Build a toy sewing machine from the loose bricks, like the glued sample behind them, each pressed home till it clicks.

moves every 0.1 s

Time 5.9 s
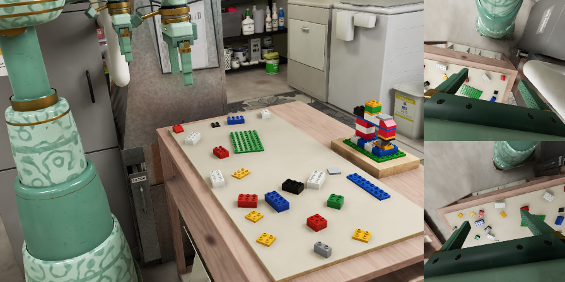C524 R475561478500600500470500595110e432481425 L429560551500600500470500595110e361507575

hold
R500494500 L495500497
R500484500 L487500493
R499478500 L481499490
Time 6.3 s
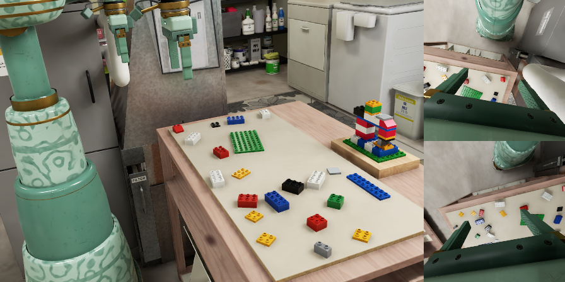C524 R475556478500600500470500595110e432480424 L426560549500600500470500595110e358507574

R499477500 L480499490
R499483500 L485500493
L494500497
hold
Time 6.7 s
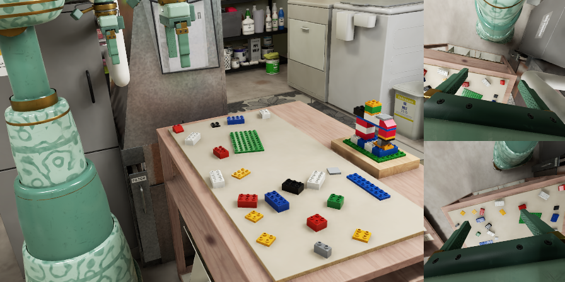C524 R475551478500600500470500595110e433477422 L421560546500600500470500595110e353507573

hold
hold
Le503500507
Le507501516
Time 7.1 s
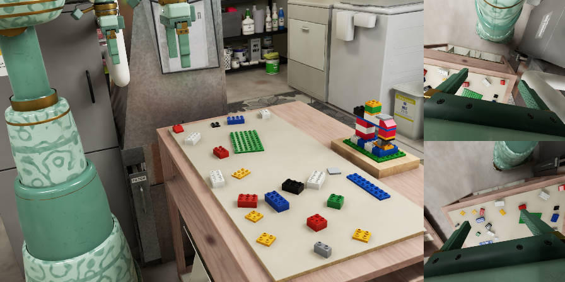C524 R475551478500600500470500595110e433477422 L421560546500600500470500595110e354507574

Le508501519
hold
hold
hold
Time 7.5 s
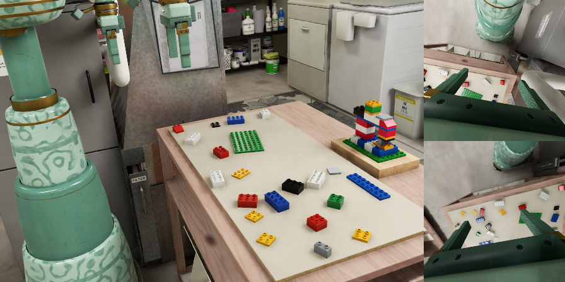C524 R475551478500600500470500595110e433477422 L421560546500600500470500595110e356507579

hold
B499497504
B498492512
B497486522
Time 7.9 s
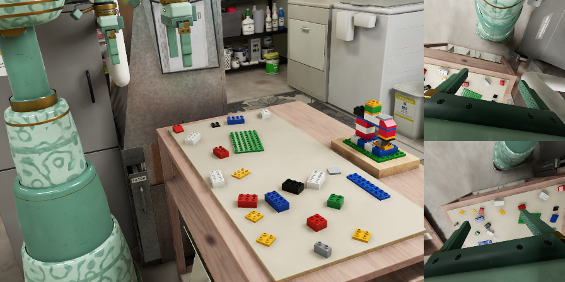C524 R476551479500600500467500595110e435477421 L420560546500600499467501595110e355507577

B496480532
L500500498 B495474540
B494469547
B493466552
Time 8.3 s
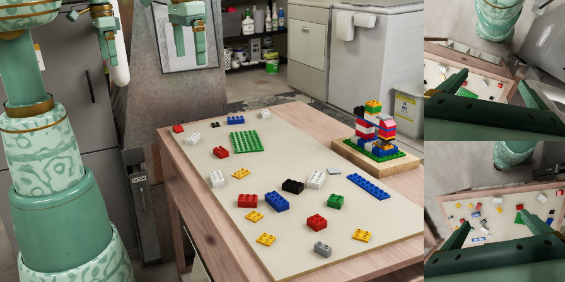C524 R482551481500600500455500589110e447477419 L418560540500600500455500589110e350507564

B493464556
B493463557
B493463557
B494464556
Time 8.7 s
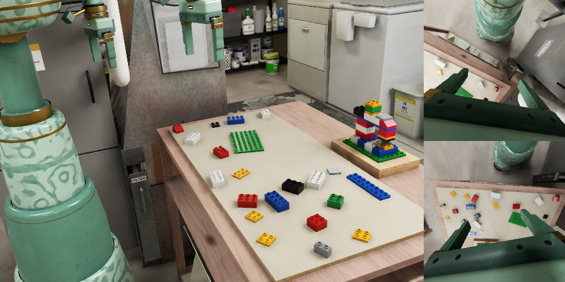C524 R490551486500600500440500580110e466477419 L417560533500600500440500580110e345507544

B494466552
B494470546
B495475539
R499499501 B496480531
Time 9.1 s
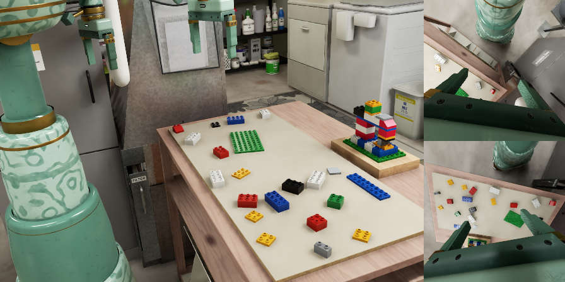C524 R496551490500600500430500571110e482477421 L417560527500600500430500571110e344507528

B497486522
B498492512
B500497506
B502499510
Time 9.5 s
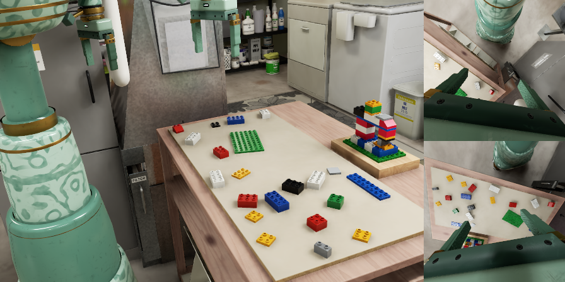C524 R497551492500600500427500568110e487477423 L416560526500600500427500569110e344507522

B503498522
B505496535
B508494546
B509493555
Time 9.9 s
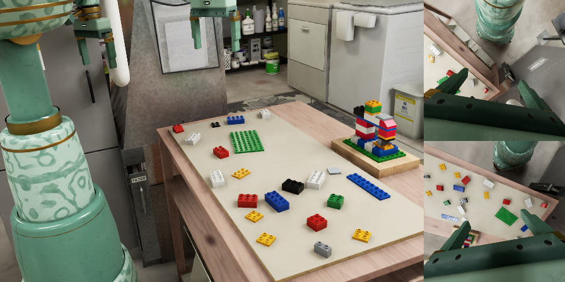C524 R497551507500600500419500559110e495477434 L413560530500600500420500559110e342507519

B510492563
B511492569
B512492573
B513492574
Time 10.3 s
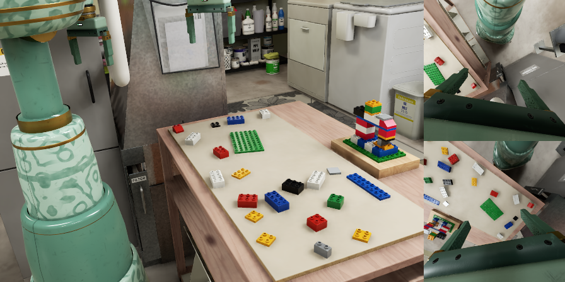C524 R494551533500600500409500540110e507477461 L407560538500600500409500541110e340507511

B513491573
B512491571
B510492566
B509494559
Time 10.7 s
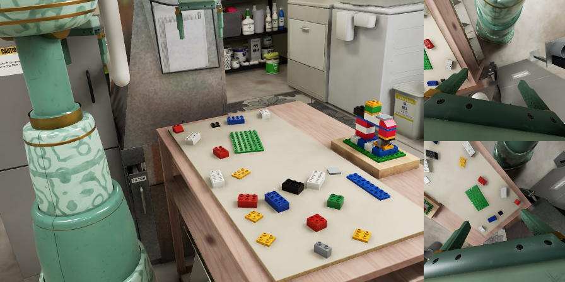C524 R486551557500600500402500520110e513477490 L399560544500600500402500520110e339507503

R499499499 B508495550
B507495540
B505496529
B503498517
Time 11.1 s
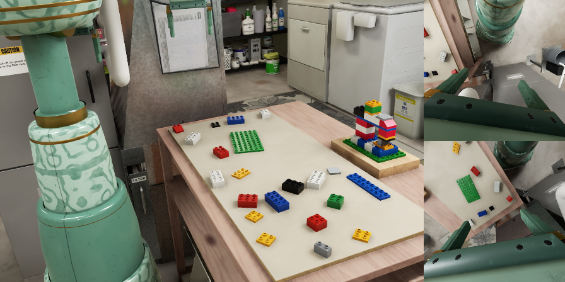C524 R479551570500600500400500509110e514477508 L395560546500600500400500509110e339507499

hold
hold
B500500500
R500501500 L500501500
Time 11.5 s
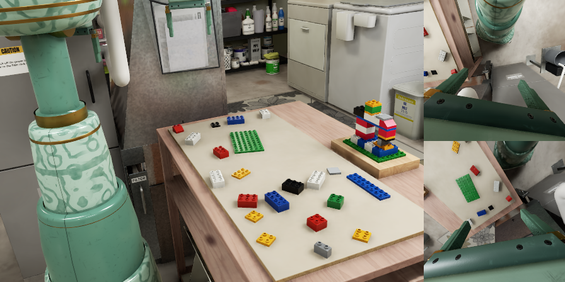C524 R478551570500600500400500508110e514477510 L394560546500600500400500509110e339507498

R500505501e500504501 L500505500e500505500
R500509500e501509501 L500509500e500510500
R500512499e501513500 L500513500e500514500
R500515499e501516501 L500516500e500517500
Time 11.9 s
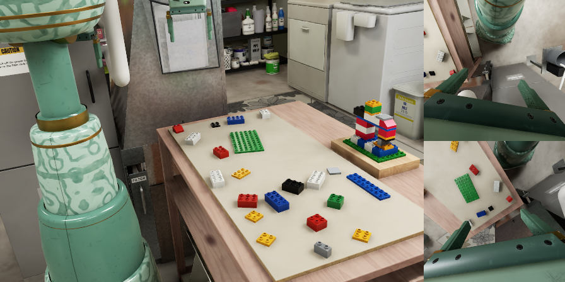C524 R479556570500600500400500509110e514481510 L394565546500600500400500509110e339511499

R499520500e500519501 L500519500e500520500
R500523501e499521501 L500523500e499521500
R500526501e498522501 L500526500e498520501
R500523500e499520501 L499523500e499520501
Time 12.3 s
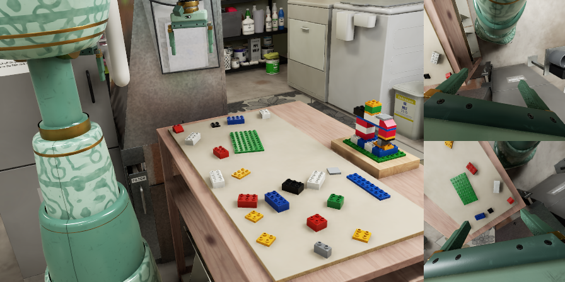C524 R478567570500600500400500509110e513490510 L394576546500600500400500509110e339520499

R500519499e501519500 L499519500e500520500
R500518499e501519500 L500518499e500520500
R500519499e500520500 L500519499e500520500
R500520500e500520501 L500521500e500520500
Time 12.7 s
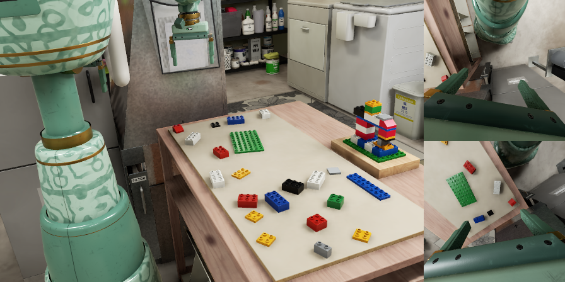C524 R479575570500600500400500509110e514499510 L394585546500600500400500509110e339529499

R500519500e501519501 L500520500e500520500
R500520500e500520501 L500519500e500520500
R499520500e500520501 L500519500e500520500
R499519499e501519501 L499519500e500520500
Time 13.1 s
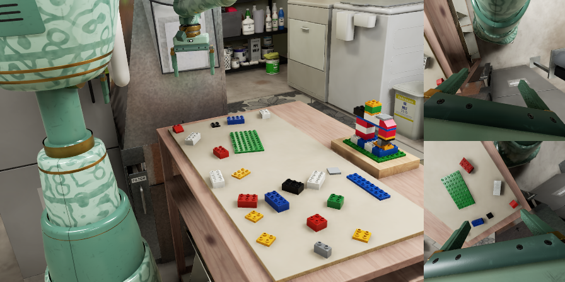C524 R478585570500600500400500508110e514508511 L394594546500600500400500509110e339538499

R500519500e501519501 L499520500e500520500
R500520500e500520501 L500520499e500520500
R500519500e501520501 L500519499e500520500
R500520499e501520501 L500520500e500520500
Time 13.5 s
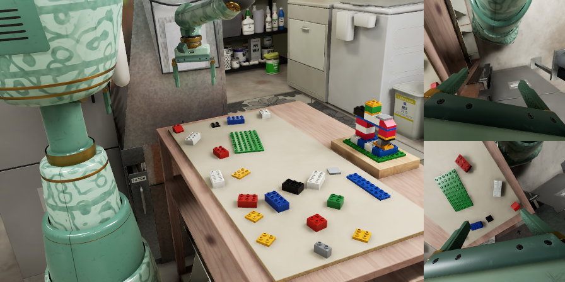C524 R479593570500600500400500508110e514516511 L394603546500600500400500509110e339547499

R500519499e501520501 L500519500e500520500
R500520500e501520501 L500520500e500520501
R500519500e501520501 L500519500e500520500
R500519500e501520501 L499519500e500520500
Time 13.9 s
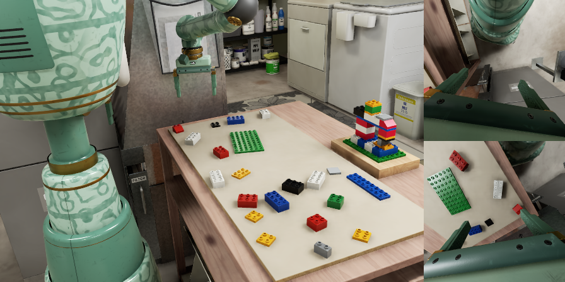C524 R479602570500600500400500509110e515525511 L394612546500600500400500509110e339556499

R499520500e501520501 L500520499e500520500
R499519500e501519502 L500519500e500520500
R500520499e501520501 L500520500e500520501
R500519500e501519501 L500519500e500520501
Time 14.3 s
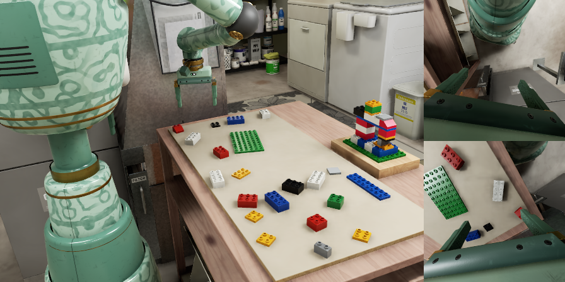C524 R478612570500600500400500508110e515534511 L394621546500600500400500509110e339565499

R500518500e502519502 L500518500e500520500
R500520500e501520502 L500520500e500521500
R500521500e501520501 L500521499e499521500
R500519500e502519501 L500519499e499520500
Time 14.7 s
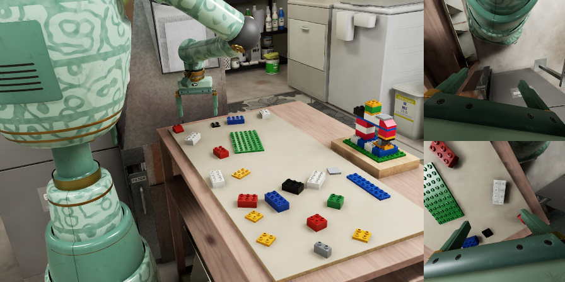C524 R478621570500600500400500509110e516543512 L394630546500600500400500509110e339574499

R500516500e503518502 L499517500e500520500
R500513500e504517502 L500513500e501520499
R500509500e503512501 L500509500e501514499
R500504500e501505501 L500505500e501507500
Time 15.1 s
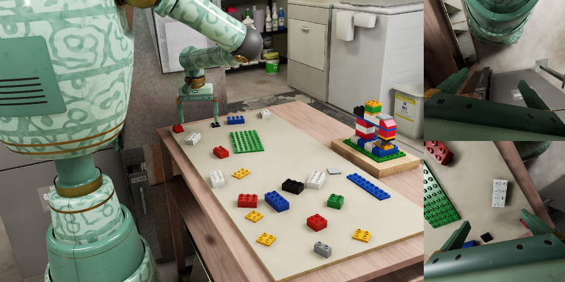C524 R478625570500600500400500508110e517550513 L394635546500600500400500509110e339582499

hold
hold
hold
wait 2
R499496498
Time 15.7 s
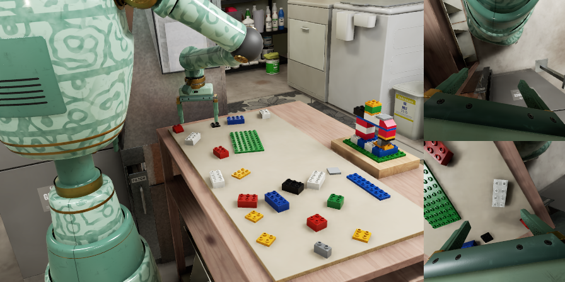C524 R478626570500600500400500508110e517550513 L394635546500600500400500509110e339583499

R498493497500499500500
R497495495500491500500
R495499492500482500466
R494502491500477500500
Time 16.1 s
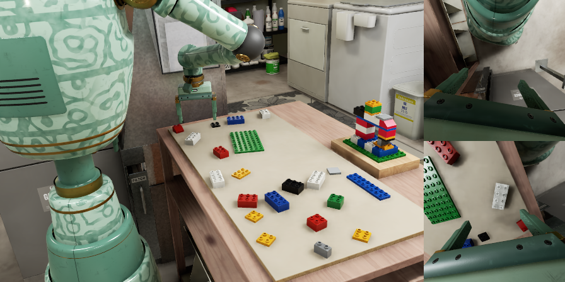C524 R477624568500600500400500495092e519549512 L394635546500600500400500509110e339583499

R495504492500473500500
R496505493500471500500
R495505493500472500500
R495506492500472500500
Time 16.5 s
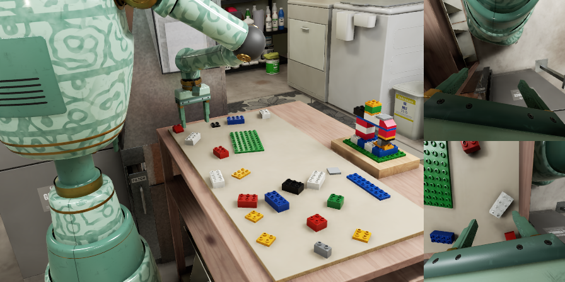C524 R475626564500600500411500454076e519549511 L394635546500600500400500509110e339583499

R495506492500471500500
R495506493500471500500
R496507494500472500500
R496508495500472500500
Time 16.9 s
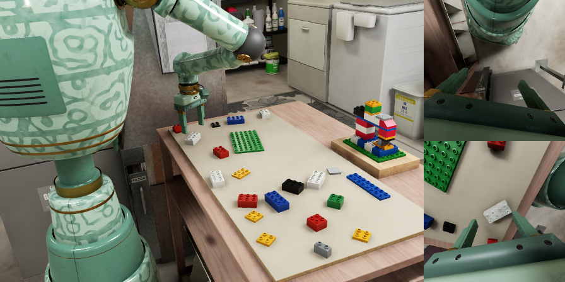C524 R473629561500600500440500420076e519549510 L394635546500600500400500509110e339583499

R497508495500473500500
R499504497500484500500
R500501499500495500500
hold
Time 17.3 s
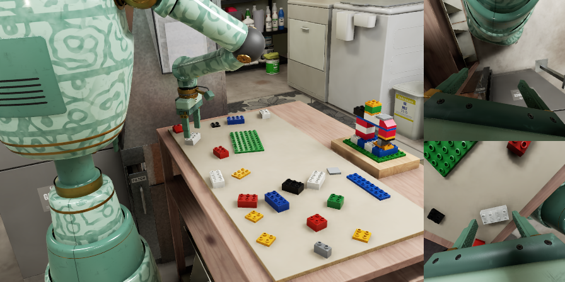C524 R472631560500600500463500407076e518550510 L394635546500600500400500509110e339583499

hold
hold
Re496508493
R499500500e491517485
Re488520482
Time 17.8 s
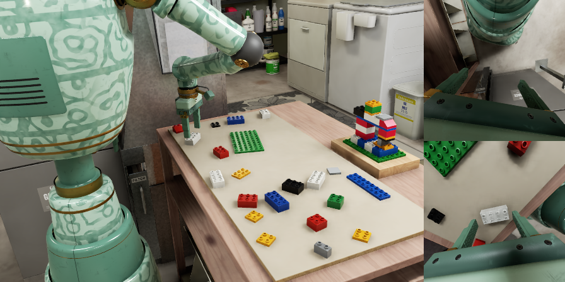C524 R472631560500600500463500407076e517553507 L394635546500600500400500509110e339583499

Re485521482
Re483521482
Re481522483
R499499500e477522483
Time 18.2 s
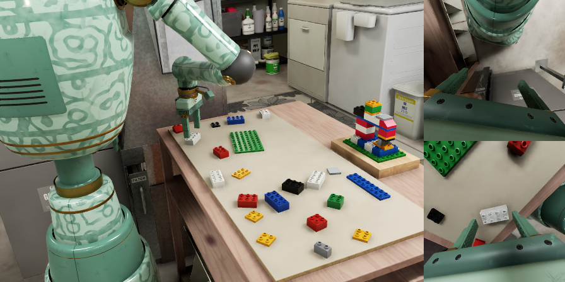C524 R472631560500600500462500407076e509563499 L394635546500600500400500509110e339583499

Re474522483
R500500500e477518487
Re488509493
hold
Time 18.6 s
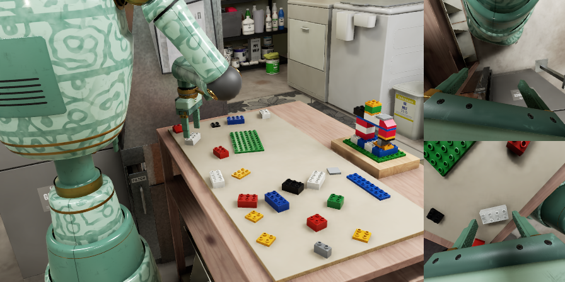C524 R472631560500600500462500407076e501570494 L394635546500600500400500509110e339583499

hold
hold
R500501500
R500511500
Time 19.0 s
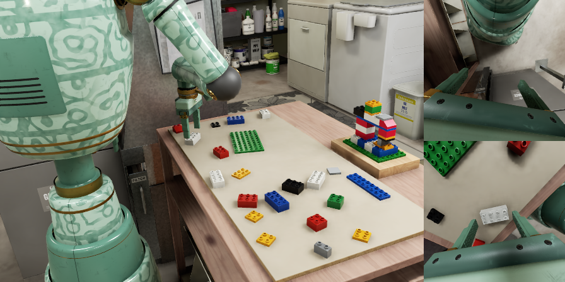C524 R472632560500600500462500407076e501570494 L394635546500600500400500509110e339583499

R500519500
R500515500501499501500
R499507500
R499502500500500500500
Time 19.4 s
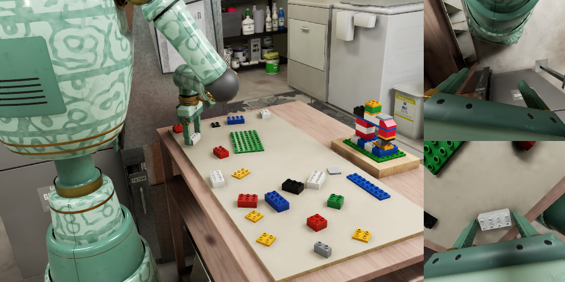C524 R472637560499600501463500407076e499571494 L394635546500600500400500509110e339583499

hold
R500500500
R500500499500500500479
hold
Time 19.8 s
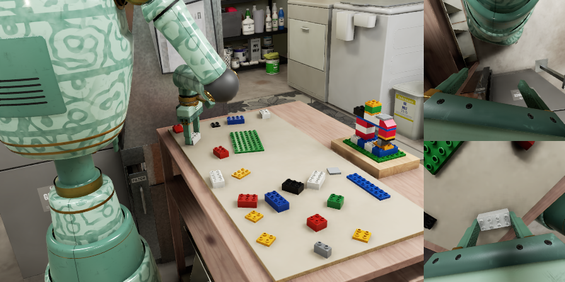C524 R472638560499600500463500407063e499571494 L394635546500600500400500509110e339583499

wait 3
R500500500500500500490
hold
hold
R506493500500505500500
R514487501500511500500
R525487501500518500500
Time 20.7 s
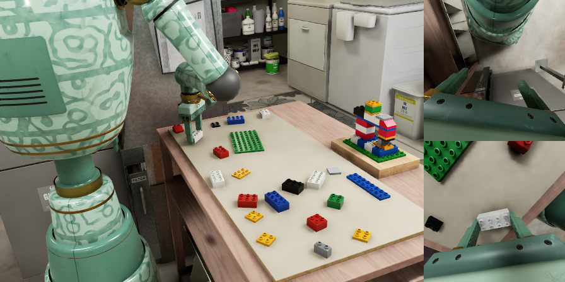C524 R475635560499600501455500410062e501570493 L394635546500600500400500509110e339583499

R534489500500525499500
R538491500500528499500e508494494
R540493501500528500500e507495495
R540494501499528500500e508495497
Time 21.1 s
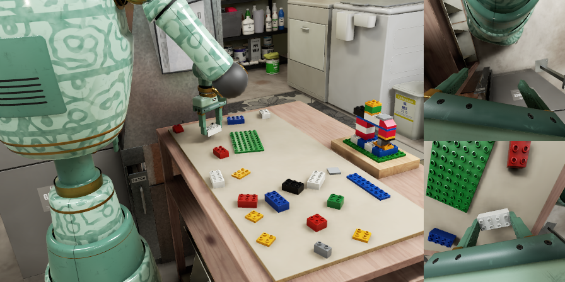C524 R491631561500600501423500436062e505567490 L394635546500600500400500509110e339583499

R540494501499528499500e508494499
R539495502500528499500e507494500
R538497501500527500500e505495502
R535503501500525500500
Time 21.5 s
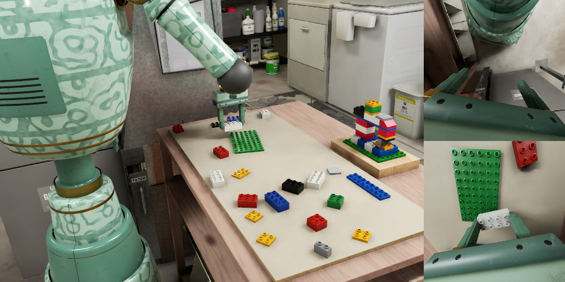C524 R509629562500600500403500474062e508564491 L394635546500600500400500509110e339583499

R529509501500522499500
R516511500500513499500
R504508500
R499504500
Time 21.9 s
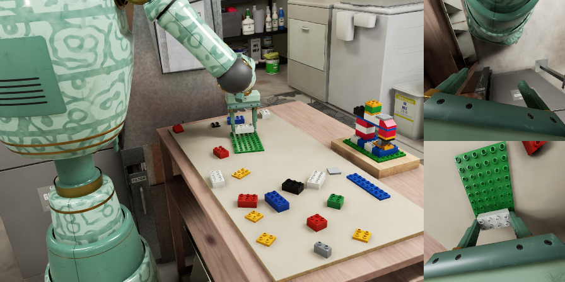C524 R517633562500600499400500495062e508565492 L394635546500600500400500509110e339582499

R499501500
hold
hold
R500502500
R500504500
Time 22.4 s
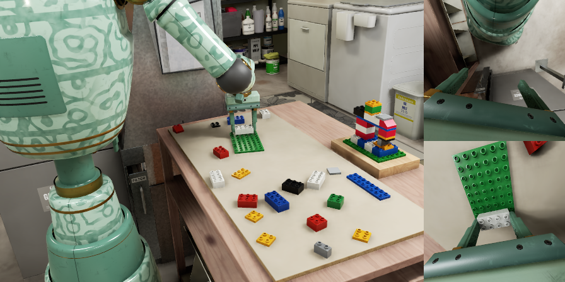C524 R517634562501600499400501494062e507565493 L394635546500600500400500509110e339582499

R499504499
hold
R500501498
R500501497
